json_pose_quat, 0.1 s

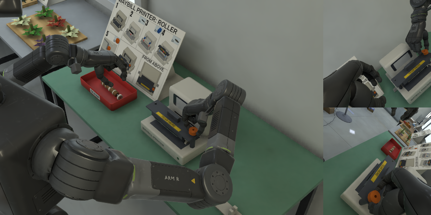R 516 -184 124, 0 0 -100, 8 100 0, 13, tips 16 27 124, 15 66 125, 7 44 74, -10 41 66, -21 39 59. L 463 88 242, 25 -24 -94, -83 44 -34, 30, tips 14 -24 124, 24 -69 125, 6 -69 125, -10 -40 66, -22 -39 60. Base. Camera -303 -647 1052, 61 44 -66, 58 -81 -1
{"right": {"position": [0.516, -0.184, 0.124], "rotation": [0.000, 0.039, 0.999, 0.002], "gripper": 0.013, "thumb": [0.016, 0.027, 0.124], "index": [0.015, 0.066, 0.125], "middle": [0.007, 0.044, 0.074], "ring": [-0.010, 0.041, 0.066], "little": [-0.021, 0.039, 0.059]}, "left": {"position": [0.463, 0.088, 0.242], "rotation": [0.049, -0.501, 0.848, -0.169], "gripper": 0.030, "thumb": [0.014, -0.024, 0.124], "index": [0.024, -0.069, 0.125], "middle": [0.006, -0.069, 0.125], "ring": [-0.010, -0.040, 0.066], "little": [-0.022, -0.039, 0.060]}, "base": [0.000, 0.000, 0.000]}

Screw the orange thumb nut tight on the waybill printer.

{"right": {"position": [0.515, -0.184, 0.125], "rotation": [0.000, 0.034, 0.999, -0.001], "gripper": 0.000, "thumb": [0.016, 0.047, 0.118], "index": [0.018, 0.046, 0.119], "middle": [0.007, 0.043, 0.071], "ring": [-0.010, 0.041, 0.063], "little": [-0.021, 0.039, 0.057]}, "left": {"position": [0.462, 0.088, 0.242], "thumb": [0.015, -0.024, 0.124], "little": [-0.021, -0.039, 0.060]}}
